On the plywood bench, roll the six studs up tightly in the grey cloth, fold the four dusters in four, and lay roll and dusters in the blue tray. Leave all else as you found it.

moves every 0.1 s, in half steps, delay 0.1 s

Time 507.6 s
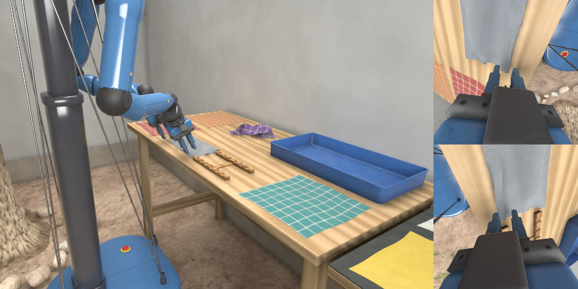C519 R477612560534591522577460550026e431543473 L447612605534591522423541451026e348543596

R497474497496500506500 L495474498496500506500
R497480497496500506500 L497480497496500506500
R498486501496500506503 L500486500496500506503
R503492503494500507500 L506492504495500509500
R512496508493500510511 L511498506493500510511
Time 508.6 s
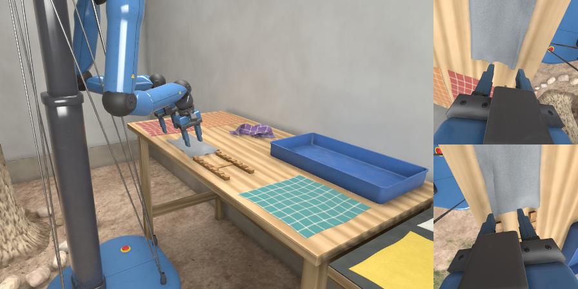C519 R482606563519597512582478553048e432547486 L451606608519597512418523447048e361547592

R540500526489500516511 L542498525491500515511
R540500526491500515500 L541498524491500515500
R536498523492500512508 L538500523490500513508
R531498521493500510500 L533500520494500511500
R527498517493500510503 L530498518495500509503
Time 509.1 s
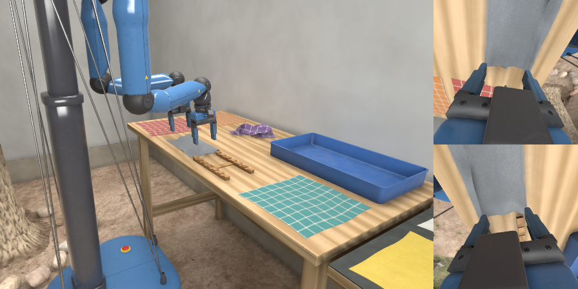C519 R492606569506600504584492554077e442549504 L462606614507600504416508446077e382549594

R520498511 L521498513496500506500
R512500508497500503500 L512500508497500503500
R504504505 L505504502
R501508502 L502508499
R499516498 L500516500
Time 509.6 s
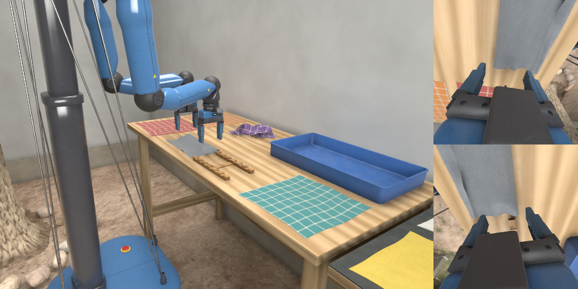C519 R498606573500600500584500555082e447549511 L468606618500600500416500446082e391549597

R499520498 L500520500
R499520498 L500520500
R500516500 L500516500
R500510500 L500508500
hold
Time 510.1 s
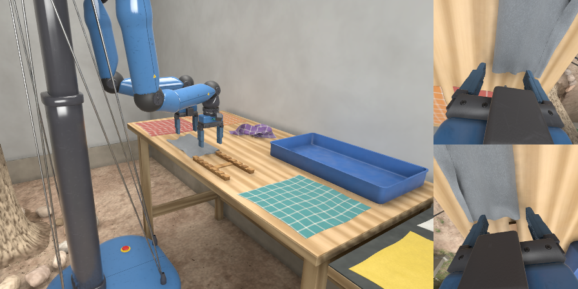C519 R498611573500600500584500555082e447549511 L468611618500600500416500446082e391549597

hold
R498504501 L500506500
R499512503 L500512500
R499518503 L502516499
R499520503 L501520497
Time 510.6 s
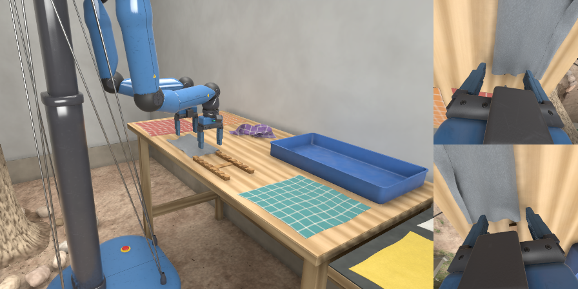C519 R497613573500600500584500555082e447549511 L468613618500600500416500446082e391549597

R499520503 L499522498
R498518501 L499520498
R498514501 L502514499
R500510500 L502508499
R501504502 L500504500
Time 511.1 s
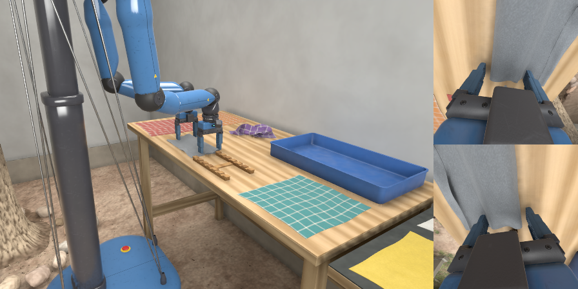C519 R497618573500600500584500555082e448549512 L468618618500600500416500446082e392549597

hold
hold
L499500498500500500497
hold
hold
R499500498500502500493 L500500500500500500495
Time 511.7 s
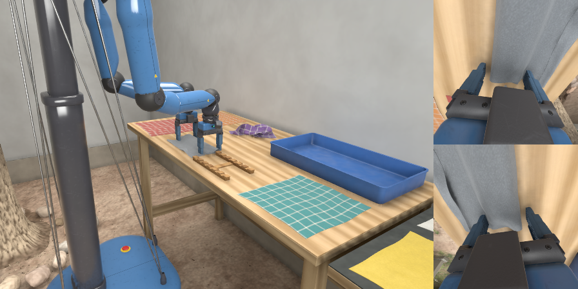C519 R497619574500600500584500555082e448549512 L468619618500600500416500446079e392549597

hold
R500500500500500500500
hold
hold
R500498500500500500493 L500500500500500500493
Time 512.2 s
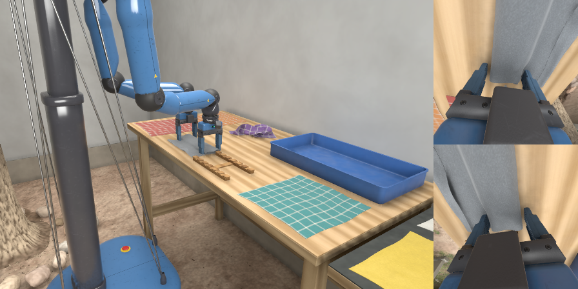C519 R497619573500600500584500554075e448549512 L468619618500600500416500446074e392549597

hold
R500500500
R500500500500500500492 L500500500500500500492
hold
L500500500500500500497
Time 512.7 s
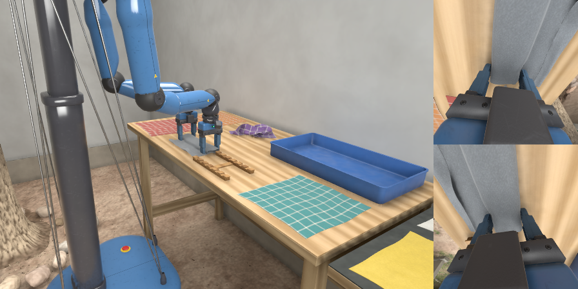C519 R497619573500600500584500554060e448549512 L468619618500600500416500446060e392549597

hold
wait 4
L498498501500500500503
hold
L500500500
hold
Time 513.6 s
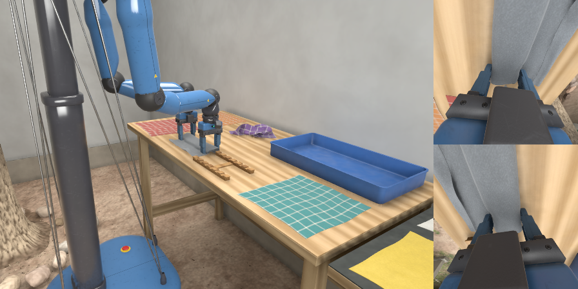C519 R497619573500600500584500554060e448549512 L468619618500600500416500446057e392549597

L500500500500500500497
hold
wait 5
L500500500500500500503
hold
hold
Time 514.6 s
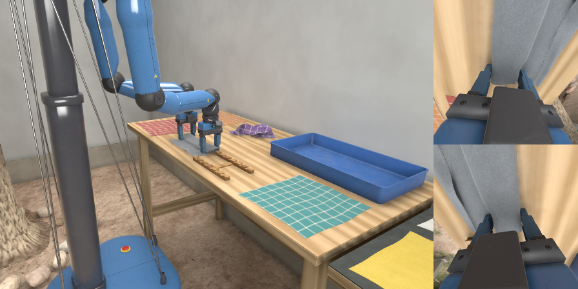C519 R497619573500600500584500554060e448549512 L468619618500600500416500446057e392549597

hold
L500498500500500500497
hold
L500500500
L500500500500500500509
hold
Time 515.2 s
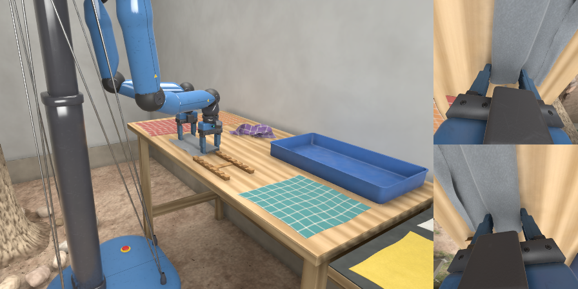C519 R497619573500600500584500554060e448549512 L468619618500600500416500446057e392549597

hold
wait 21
R500500500500500500490 L500500500500500500490
R500500500500500500490 L500500500500500500490
R500500500500500500490 L500500500500500500490
hold
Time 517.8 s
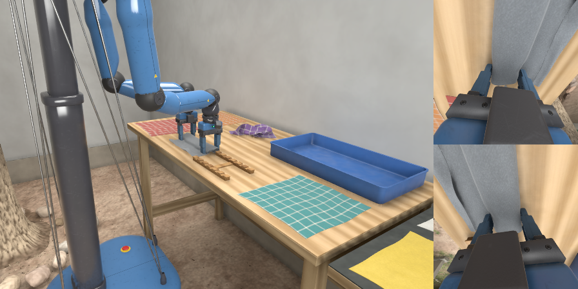C519 R497619573500600500584500554060e448549512 L468619618500600500416500446056e392549597

R500500500500500500492 L500500500500500500493
hold
hold
hold
R500500500500500500497 L500498500500500500497
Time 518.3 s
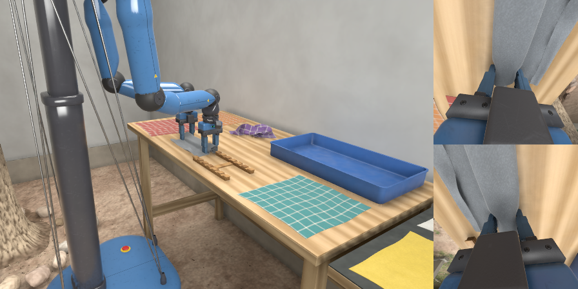C519 R497619573500600500584500554042e448549512 L468619618500600500416500446042e392549597

hold
hold
hold
R500500500500500500494 L500500500500500500493
hold
L500500500502500499503
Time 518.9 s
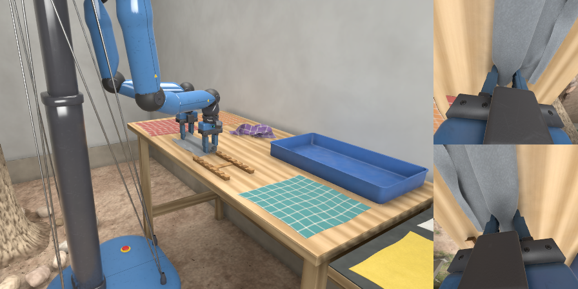C519 R497619573500600500584500554033e448549512 L468619618500600500416500446032e392549597

hold
R500500500500500500495 L500500500500500500497
hold
hold
hold
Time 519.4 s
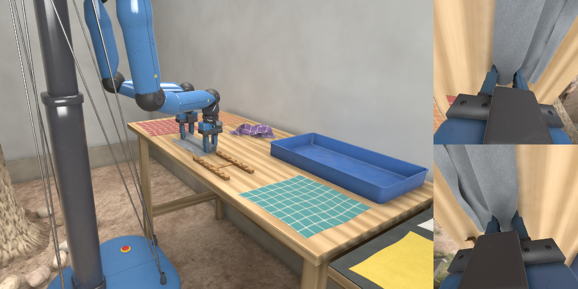C519 R497619573500600500584501554029e448549512 L468619618500600500416500446035e392549597

L500500500500500500492
hold
L500500500500500500504
hold
R500500500500500500495 L500500500500500500496
hold
R500500500500500500495
hold
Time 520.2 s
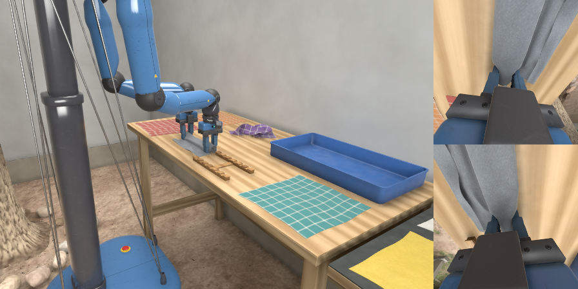C519 R497619573500600500584501554029e448549512 L468619618500600500416500446028e392549597

hold
hold
R500500500502500499494 L500500500500500500494
hold
R500500500500500500500
hold
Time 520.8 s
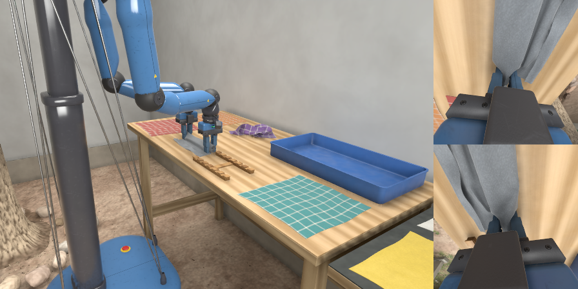C519 R497619573500600500584500554024e448549512 L468619618500600500416500446018e392549597

hold
hold
R500500500500500500495 L500500500500500500496
hold
hold
hold
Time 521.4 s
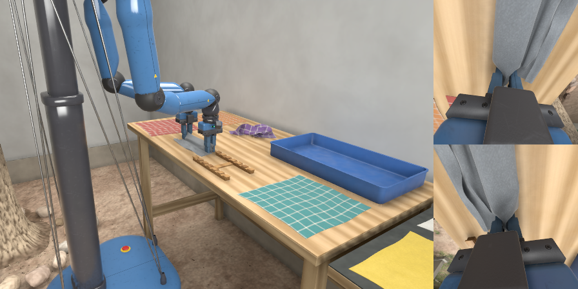C519 R497619573499600500584500554014e448549512 L468619618500600500416500446017e392549597

hold
hold
R500500500500500500493 L500500500500500500493
R500500500500500500493 L500500500500500500493
R500500500500500500493
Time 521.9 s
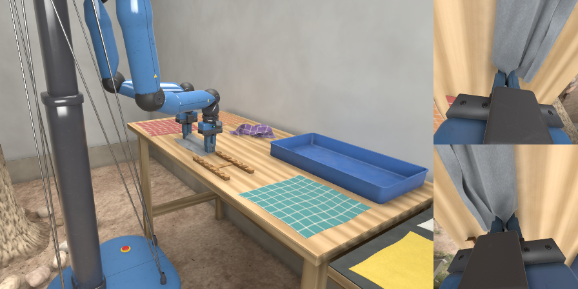C519 R497619573499600500584501554014e448549512 L468619618500600500416500446007e392549597

hold
hold
hold
hold
hold
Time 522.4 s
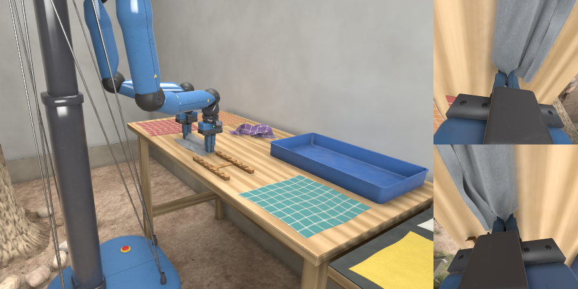C519 R497619573499600500584501554008e448549512 L468619618500600500416500446007e392549597

hold
hold
hold
hold
hold
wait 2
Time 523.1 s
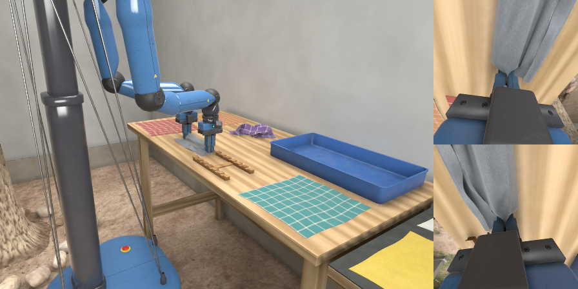C519 R497619573499600500584501554008e448549512 L468619618500600500416500446007e392549597

hold
hold
hold
hold
hold
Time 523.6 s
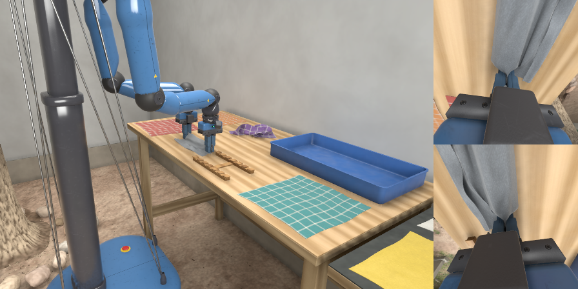C519 R497619573499600500584501554008e448549512 L468619618500600500416500446007e392549597

hold
hold
hold
hold
hold
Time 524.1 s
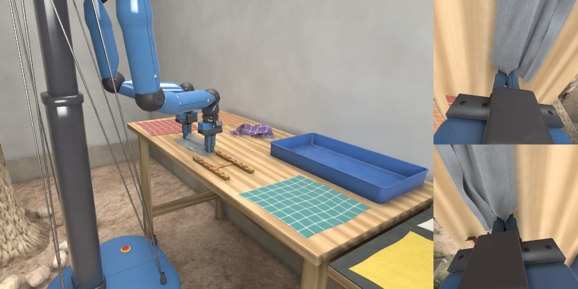C519 R497619573499600500584501554008e448549512 L468619618500600500416500446007e392549597

hold
hold
hold
hold
hold
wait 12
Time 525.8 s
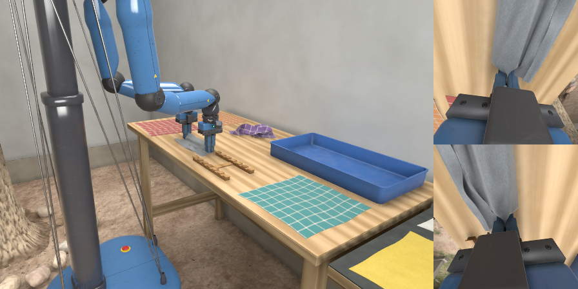C519 R497619573499600500584501554008e448549512 L468619618500600500416500446007e392549597

hold
hold
hold
hold
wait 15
R503498501 L503498501
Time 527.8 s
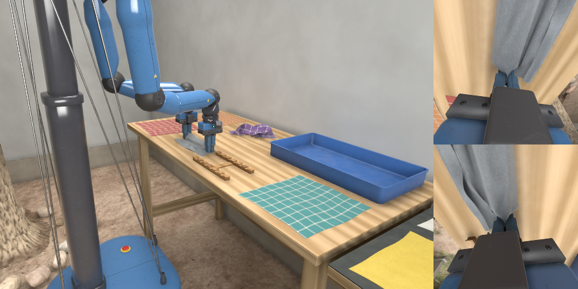C519 R497619573499600500584501554008e448549512 L468619618500600500416500446007e392549597

R503496501 L503496501
R503494503 L503494501
R503492503 L503492501
R503490503 L503490503
R503488503 L503488503
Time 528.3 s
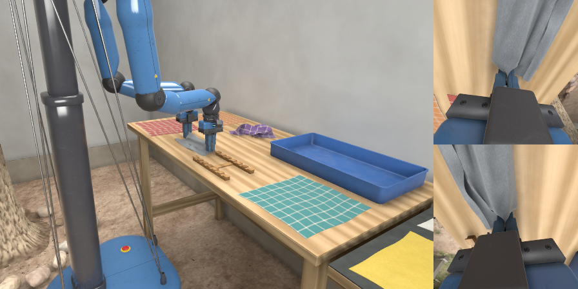C519 R498618574499600500584501554007e448549512 L469618618500600500416500446007e392549597

R503488503 L503488501
R503488501 L503488501
R501486502 L503486503
R501486502 L503486503
R503486503 L503488501
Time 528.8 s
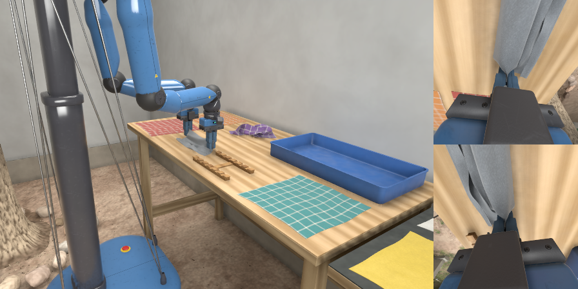C519 R498615574499600500584501554007e449549512 L470615619500600500416500446006e393549597

R503488503 L503488501
R503490501 L503486501
R503490501 L503488501
R501490502 L503490501
R500492500
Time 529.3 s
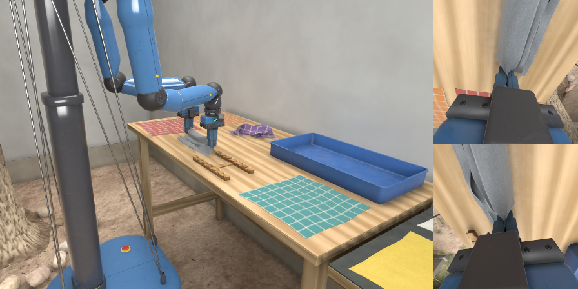C519 R499612575499600500584501554007e449549513 L470612619500600500416500446006e394549597

L500496500
hold
hold
hold
hold
